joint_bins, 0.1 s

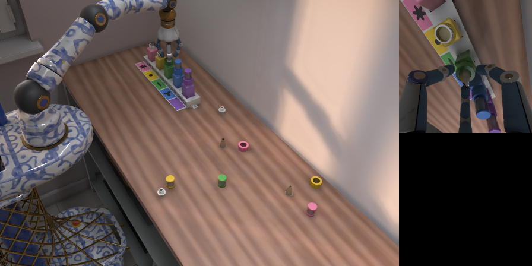R joints -25 58 -22 47 20 78 65, 657 181 133, -1 1 -100, 55 -84 -2, 44, tips 0 -30 146, 26 15 146, -26 15 147. Torso joints 576. Base. Camera -39 -1178 1110, 39 62 -69, 85 -53 1

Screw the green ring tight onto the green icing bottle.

131 127 135 128 122 127 90 80 128 128 128 128 128 128 128 128 128 128 128 128 128
